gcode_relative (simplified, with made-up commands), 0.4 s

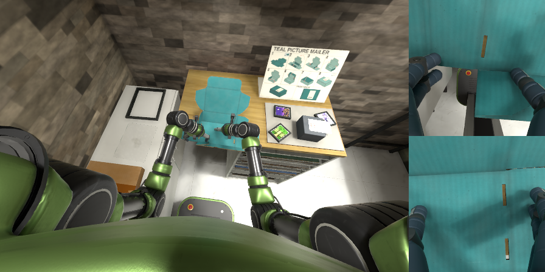R 554 -75 19, 47 -3 -88, 0 -100 4, 126, tips 0 -75 145, 12 74 147, -12 75 147. L 472 98 29, 11 0 -99, 0 -100 0, 89, tips 0 53 146, 12 -53 147, -12 -53 146. Base. Camera 92 10 815, 46 6 -89, 13 -99 0

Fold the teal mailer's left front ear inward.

T1 G91 G1 X0.0 Y0.0 Z0.0 A0.0 B0.0 C0.0 S117.9
T1 M100 (middle) 0.0 -0.9 -0.3
T2 G91 G1 X23.3 Y14.9 Z6.1 A0.0 B-3.7 C-0.2 S116.7
T2 M100 (thumb) 0.0 17.2 -1.7
T2 M100 (index) 0.0 -9.9 0.2
T2 M100 (middle) 0.0 -10.5 0.2
